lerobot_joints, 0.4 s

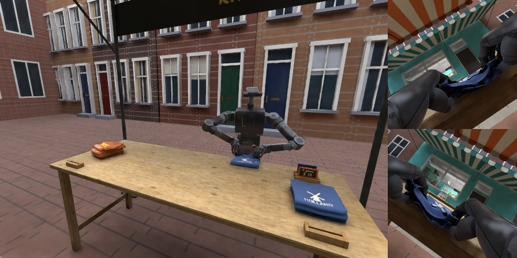R joints 89 31 -117 113 -25 -78 120, 570 -48 15, 74 19 -64, 64 7 76, 5, tips 16 39 123, 21 59 126, 4 58 125, -12 54 122, -28 54 109. L joints 51 42 -71 109 -45 -43 100, 587 76 15, 76 -31 -57, -55 16 -82, 6, tips 17 -43 120, 21 -64 124, 4 -64 124, -12 -63 122, -28 -64 110. Torso joints 184. Base. Camera 1970 59 545, -92 -33 -22, -33 94 0
{"right_j1.pos": 89.2, "right_j2.pos": 31.1, "right_j3.pos": -117.4, "right_j4.pos": 113.4, "right_j5.pos": -25.1, "right_j6.pos": -78.2, "right_j7.pos": 119.7, "right_grip.pos": 5, "right_thumb_x.pos": 16.1, "right_thumb_y.pos": 39.0, "right_thumb_z.pos": 123.2, "right_index_x.pos": 21.0, "right_index_y.pos": 58.8, "right_index_z.pos": 125.6, "right_middle_x.pos": 3.9, "right_middle_y.pos": 58.5, "right_middle_z.pos": 125.1, "right_ring_x.pos": -12.4, "right_ring_y.pos": 53.6, "right_ring_z.pos": 122.0, "right_little_x.pos": -28.0, "right_little_y.pos": 54.1, "right_little_z.pos": 109.3, "left_j1.pos": 50.8, "left_j2.pos": 41.7, "left_j3.pos": -70.7, "left_j4.pos": 109.4, "left_j5.pos": -44.6, "left_j6.pos": -42.9, "left_j7.pos": 99.9, "left_grip.pos": 6, "left_thumb_x.pos": 16.5, "left_thumb_y.pos": -42.7, "left_thumb_z.pos": 120.2, "left_index_x.pos": 20.7, "left_index_y.pos": -63.6, "left_index_z.pos": 124.4, "left_middle_x.pos": 3.9, "left_middle_y.pos": -64.1, "left_middle_z.pos": 123.9, "left_ring_x.pos": -12.4, "left_ring_y.pos": -63.3, "left_ring_z.pos": 121.7, "left_little_x.pos": -27.9, "left_little_y.pos": -64.5, "left_little_z.pos": 109.6, "t1.pos": 184.4, "forward.pos": 0.0, "left.pos": 0.0, "turn_left.pos": 0.0}

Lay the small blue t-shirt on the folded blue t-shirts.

{"right_j1.pos": 89.2, "right_j2.pos": 31.1, "right_j3.pos": -117.4, "right_j4.pos": 113.3, "right_j5.pos": -25.0, "right_j6.pos": -78.2, "right_j7.pos": 119.7, "right_grip.pos": 0, "right_thumb_x.pos": 18.0, "right_thumb_y.pos": 58.2, "right_thumb_z.pos": 115.1, "right_index_x.pos": 20.2, "right_index_y.pos": 45.0, "right_index_z.pos": 120.5, "right_middle_x.pos": 4.2, "right_middle_y.pos": 52.3, "right_middle_z.pos": 123.2, "right_ring_x.pos": -12.3, "right_ring_y.pos": 52.7, "right_ring_z.pos": 121.7, "right_little_x.pos": -27.9, "right_little_y.pos": 54.0, "right_little_z.pos": 109.3, "left_j1.pos": 53.4, "left_j2.pos": 42.5, "left_j3.pos": -71.7, "left_j4.pos": 111.1, "left_j5.pos": -36.0, "left_j6.pos": -43.8, "left_j7.pos": 95.7, "left_grip.pos": 0, "left_thumb_x.pos": 17.5, "left_thumb_y.pos": -51.7, "left_thumb_z.pos": 117.2, "left_index_x.pos": 20.6, "left_index_y.pos": -53.6, "left_index_z.pos": 121.4, "left_middle_x.pos": 3.9, "left_middle_y.pos": -60.1, "left_middle_z.pos": 122.9, "left_ring_x.pos": -12.4, "left_ring_y.pos": -60.0, "left_ring_z.pos": 121.8, "left_little_x.pos": -27.9, "left_little_y.pos": -62.5, "left_little_z.pos": 109.6, "t1.pos": 184.3, "forward.pos": 0.1, "left.pos": 0.0, "turn_left.pos": 0.0}
